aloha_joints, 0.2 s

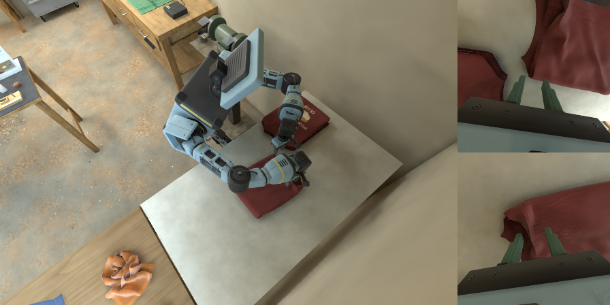R joints 123 20 -101 73 -88 87 -98, 603 -145 49, -1 -12 -99, -50 -86 11, 44. L joints 118 12 -83 92 92 -91 50, 477 -23 105, -6 -10 -99, -50 -86 11, 34. Torso joints 360. Base. Camera 578 -654 1215, -27 40 -88, 89 45 -7
[2.058, 0.209, -1.452, 1.601, 1.606, -1.597, 0.866, 0.31, 2.151, 0.357, -1.766, 1.276, -1.543, 1.519, -1.708, 0.40, 0.360, 0.000, 0.000, 0.000]

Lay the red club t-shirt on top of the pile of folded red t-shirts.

[2.058, 0.209, -1.452, 1.602, 1.606, -1.597, 0.866, 0.31, 2.166, 0.353, -1.766, 1.288, -1.553, 1.522, -1.692, 0.40, 0.360, 0.000, 0.000, 0.000]
